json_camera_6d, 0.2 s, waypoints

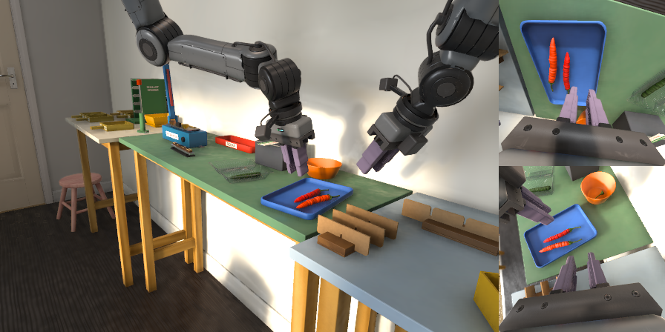R 245 -4 648, -27 64 72, 88 -14 45, 24. L 111 4 739, 24 86 45, -63 -21 74, 20. Base. Camera 276, 1 -96 -28
{"right": {"position": [0.245, -0.004, 0.648], "rotation": [-0.387, -0.759, 0.523, 0.880, -0.135, 0.455], "gripper": 0.024}, "left": {"position": [0.111, 0.004, 0.739], "rotation": [-0.733, 0.470, -0.491, -0.634, -0.213, 0.743], "gripper": 0.020}, "base": [0.000, 0.000, 0.000]}

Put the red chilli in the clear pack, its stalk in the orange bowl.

{"right": {"position": [0.250, 0.002, 0.624], "rotation": [-0.425, -0.763, 0.486, 0.850, -0.151, 0.505], "gripper": 0.024}, "left": {"position": [0.132, 0.011, 0.718], "rotation": [-0.702, 0.482, -0.524, -0.674, -0.212, 0.708], "gripper": 0.020}, "base": [0.000, 0.000, 0.000]}
